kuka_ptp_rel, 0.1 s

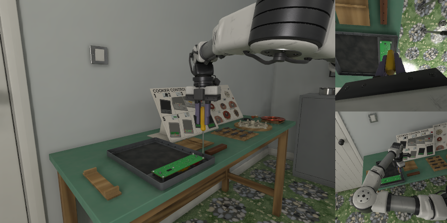R joints -55 98 85 121 80 90 34, 650 -43 162, -1 0 -100, -99 16 1, 19. Torso joints 606. Base. Camera 529 595 299, 36 -92 -16, -93 -37 -2

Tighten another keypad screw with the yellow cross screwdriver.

PTP_REL {A1 -0.16, A2 0.98, A3 0.52, A4 0.10, A5 -0.75, A6 -0.92, A7 -12.71}
GRIP(9.3)
